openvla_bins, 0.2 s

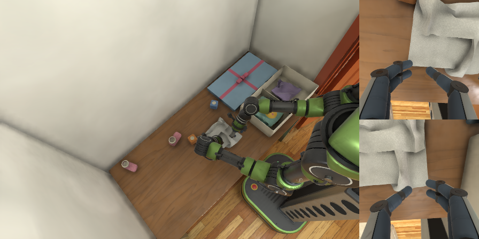R 328 75 1244, 15 43 89, 73 -65 19, 28, tips 0 -23 146, 12 22 147, -12 22 147. L 196 174 1219, 15 43 89, 76 -63 18, 27, tips 0 22 145, 12 -21 146, -12 -22 147. Base. Camera 1257, -15 -43 -89

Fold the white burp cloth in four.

129 132 135 128 128 128 56 128 128 128 128 128 128 128 128 128 129 132 135 128 128 128 55 128 128 128 128 128 128 128 128 128 128 128 128
